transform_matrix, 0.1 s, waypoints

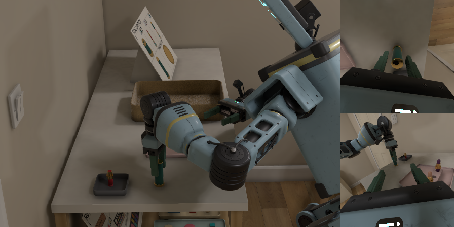R 344 221 112, 15 99 0, 99 -15 -1, 70. L 352 521 60, -1 0 -100, -28 96 0, 47. Base. Camera -614 1663 917, 57 -71 -41, -79 -61 -3
right matrix: 0.005 0.989 0.148 0.344 -0.004 -0.148 0.989 0.221 1.000 -0.005 0.003 0.112; gripper: 0.070
left matrix: -0.959 -0.284 -0.005 0.352 -0.284 0.959 0.004 0.521 0.004 0.005 -1.000 0.060; gripper: 0.047
base: 0.000 0.000 0.000

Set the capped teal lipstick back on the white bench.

right matrix: -0.008 0.990 0.144 0.344 -0.001 -0.144 0.990 0.222 1.000 0.008 0.003 0.113
left matrix: -0.959 -0.284 -0.007 0.352 -0.284 0.959 -0.003 0.521 0.008 -0.001 -1.000 0.060; gripper: 0.060
